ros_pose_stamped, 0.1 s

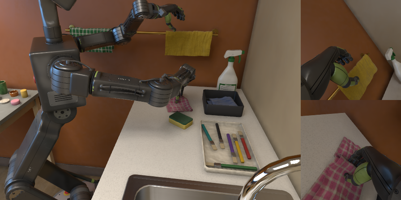R 575 -29 925, 0 0 -100, 21 98 0, 35, tips 15 24 124, 21 72 125, 4 75 125, -13 72 122, -28 74 109. L 585 8 1316, 65 18 -74, -71 -20 -67, 51, tips 15 -14 124, 21 -80 125, 4 -80 125, -13 -81 121, -27 -83 109. Base. Camera 31 -984 1483, 34 82 -46, 92 -38 0
right_pose: {position: {x: 0.5748, y: -0.0290, z: 0.9252}, orientation: {x: 0.105, y: 0.994, z: 0.001, w: 0.000}}
right_gripper: {position: 0.0347}
right_thumb: {thumb_x: 0.0154, thumb_y: 0.0240, thumb_z: 0.1236}
right_index: {index_x: 0.0212, index_y: 0.0724, index_z: 0.1250}
right_middle: {middle_x: 0.0039, middle_y: 0.0751, middle_z: 0.1247}
right_ring: {ring_x: -0.0126, ring_y: 0.0720, ring_z: 0.1217}
right_little: {little_x: -0.0276, little_y: 0.0744, little_z: 0.1091}
left_pose: {position: {x: 0.5848, y: 0.0079, z: 1.3156}, orientation: {x: -0.744, y: 0.562, z: -0.218, w: 0.288}}
left_gripper: {position: 0.0513}
left_thumb: {thumb_x: 0.0153, thumb_y: -0.0137, thumb_z: 0.1241}
left_index: {index_x: 0.0213, index_y: -0.0799, index_z: 0.1251}
left_middle: {middle_x: 0.0042, middle_y: -0.0802, middle_z: 0.1250}
left_ring: {ring_x: -0.0127, ring_y: -0.0808, ring_z: 0.1214}
left_little: {little_x: -0.0273, little_y: -0.0831, little_z: 0.1094}
base: {forward: 0.0000, left: 0.0000, turn_left: 0.000}

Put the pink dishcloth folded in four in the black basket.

right_pose: {position: {x: 0.5744, y: -0.0293, z: 0.9209}, orientation: {x: 0.105, y: 0.995, z: 0.000, w: -0.001}}
right_gripper: {position: 0.0000}
right_thumb: {thumb_x: 0.0184, thumb_y: 0.0520, thumb_z: 0.1146}
right_index: {index_x: 0.0202, index_y: 0.0574, index_z: 0.1210}
right_middle: {middle_x: 0.0039, middle_y: 0.0661, middle_z: 0.1227}
right_ring: {ring_x: -0.0126, ring_y: 0.0690, ring_z: 0.1217}
right_little: {little_x: -0.0276, little_y: 0.0714, little_z: 0.1091}
left_pose: {position: {x: 0.5853, y: 0.0079, z: 1.3154}, orientation: {x: -0.744, y: 0.562, z: -0.218, w: 0.288}}
left_gripper: {position: 0.0515}
left_thumb: {thumb_x: 0.0153, thumb_y: -0.0136, thumb_z: 0.1241}
left_ring: {ring_x: -0.0126, ring_y: -0.0805, ring_z: 0.1213}
base: {forward: 0.0001, left: 0.0001, turn_left: 0.000}
